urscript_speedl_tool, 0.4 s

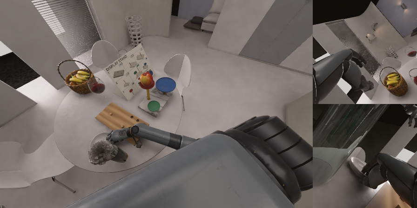R -282 693 181, -59 81 -9, -79 -59 -14, 6, tips 18 36 123, 25 59 125, 6 59 125, -14 61 122. L -561 210 293, -17 79 59, 14 61 -78, 60, tips 17 -9 124, 27 -85 125, 6 -85 125, -16 -85 121. Base. Head -24 55. Camera 1449, 0 82 57, 100 0 0

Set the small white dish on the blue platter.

speedl(in_tool([0.001, 0.008, -0.010, -0.08, 0.01, 0.00]), a=5) # right
rq_move(244) # right
set_thumb([0.000, 0.005, -0.003]) # right
set_index([-0.003, -0.012, -0.002]) # right
set_middle([0.000, -0.011, 0.000]) # right
set_ring([0.000, 0.005, 0.000]) # right
speedl(in_tool([0.000, 0.000, 0.000, 0.00, 0.00, 0.00]), a=5) # left
rq_move(95) # left
set_thumb([0.000, 0.000, 0.000]) # left
set_index([0.000, 0.000, 0.000]) # left
set_middle([0.000, 0.000, 0.000]) # left
set_ring([0.000, 0.000, 0.000]) # left
set_base([0.000, 0.000, 0.000])
set_head([0.00, 0.00])
